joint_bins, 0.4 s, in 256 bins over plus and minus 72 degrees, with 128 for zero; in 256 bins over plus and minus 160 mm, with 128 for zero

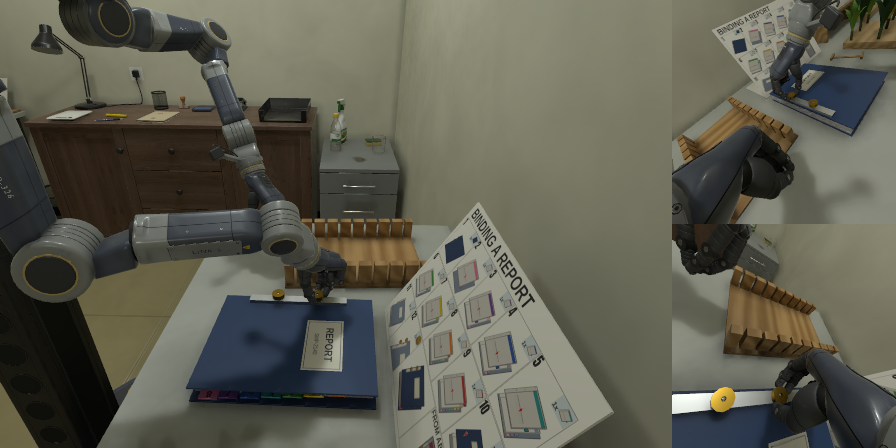R joints -2 19 -12 69 31 -61 -49, 509 -45 60, 0 0 -100, 58 81 0, 17, tips 14 30 124, 24 63 125, 5 62 125, -10 40 60, -21 40 54. L joints 59 76 -138 101 42 -13 51, 370 144 98, -21 -21 -96, -85 52 7, 0, tips 15 -42 124, 22 -51 126, 4 -49 125, -12 -51 122, -28 -53 109. Torso joints 680. Base. Camera 519 -672 561, 4 88 -48, 100 -4 1

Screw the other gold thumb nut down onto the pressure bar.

81 118 164 140 62 141 227 7 128 128 128 128 128 128 128 128 128 128 128 127 128 129 126 128 128 128 128 128 128 128 1 128 128 128 128 128 128 128 128 128 128 128 128 128 128 128 129 128 128 128
